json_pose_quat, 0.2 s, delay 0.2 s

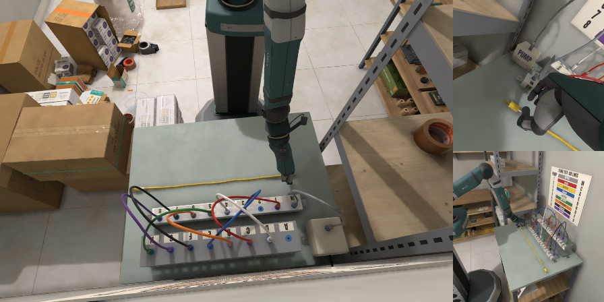R 580 163 34, 3 15 -99, 100 8 4, 8, tips 18 30 106, 18 64 108, 6 43 74. Base. Camera 884 -10 827, -44 -3 -90, -1 100 -3
{"arm": {"position": [0.580, 0.163, 0.034], "rotation": [0.040, -0.675, -0.734, -0.064], "gripper": 0.008, "thumb": [0.018, 0.030, 0.106], "index": [0.018, 0.064, 0.108], "middle": [0.006, 0.043, 0.074]}, "base": [0.000, 0.000, 0.000]}

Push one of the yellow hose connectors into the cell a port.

{"arm": {"position": [0.579, 0.164, 0.012], "index": [0.017, 0.063, 0.108]}, "base": [0.000, 0.000, -0.001]}
